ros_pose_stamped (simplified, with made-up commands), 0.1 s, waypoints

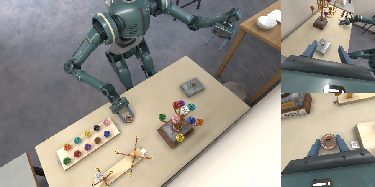R 463 -402 20, 79 2 -61, 3 -100 0, 52. L 538 208 270, 14 -86 -49, -99 -16 1, 70. Base. Camera 834 -591 945, -42 33 -85, 65 76 -3
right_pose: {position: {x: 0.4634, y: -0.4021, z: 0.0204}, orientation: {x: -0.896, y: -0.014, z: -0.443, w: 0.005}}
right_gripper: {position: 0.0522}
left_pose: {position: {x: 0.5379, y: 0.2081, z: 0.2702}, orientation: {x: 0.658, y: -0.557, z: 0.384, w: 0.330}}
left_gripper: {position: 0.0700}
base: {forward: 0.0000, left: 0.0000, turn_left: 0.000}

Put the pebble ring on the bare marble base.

right_pose: {position: {x: 0.4636, y: -0.4015, z: 0.0339}, orientation: {x: -0.896, y: -0.015, z: -0.443, w: 0.004}}
right_gripper: {position: 0.0410}
left_pose: {position: {x: 0.5378, y: 0.2082, z: 0.2702}, orientation: {x: 0.659, y: -0.554, z: 0.384, w: 0.334}}
base: {forward: 0.0001, left: 0.0001, turn_left: -0.001}
